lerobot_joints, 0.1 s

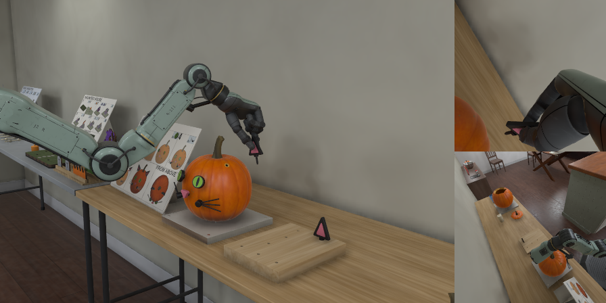R joints -14 51 88 -2 -89 -37, 822 160 993, 37 -31 -87, 75 65 9, 0, tips 19 45 148, 22 67 151, 8 54 76, -13 52 67. Torso joints 473. Base. Camera 661 -1173 1244, 6 98 -20, 100 -6 1
{"j1.pos": -13.5, "j2.pos": 50.6, "j3.pos": 88.4, "j4.pos": -2.2, "j5.pos": -89.3, "j6.pos": -37.1, "grip.pos": 0, "thumb_x.pos": 19.2, "thumb_y.pos": 45.1, "thumb_z.pos": 148.5, "index_x.pos": 21.8, "index_y.pos": 66.6, "index_z.pos": 150.6, "middle_x.pos": 8.0, "middle_y.pos": 53.8, "middle_z.pos": 75.8, "ring_x.pos": -13.4, "ring_y.pos": 52.1, "ring_z.pos": 67.1, "t1.pos": 473.2, "forward.pos": 0.0, "left.pos": 0.0, "turn_left.pos": 0.0}

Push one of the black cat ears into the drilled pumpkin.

{"j1.pos": -20.0, "j2.pos": 45.5, "j3.pos": 99.7, "j4.pos": -12.1, "j5.pos": -89.3, "j6.pos": -34.4, "grip.pos": 0, "thumb_x.pos": 21.5, "thumb_y.pos": 58.3, "thumb_z.pos": 144.6, "index_x.pos": 24.2, "index_y.pos": 53.2, "index_z.pos": 146.3, "middle_x.pos": 8.0, "middle_y.pos": 53.8, "middle_z.pos": 75.6, "ring_x.pos": -13.4, "ring_y.pos": 52.2, "ring_z.pos": 67.1, "t1.pos": 473.2, "forward.pos": -0.2, "left.pos": 0.0, "turn_left.pos": 0.0}
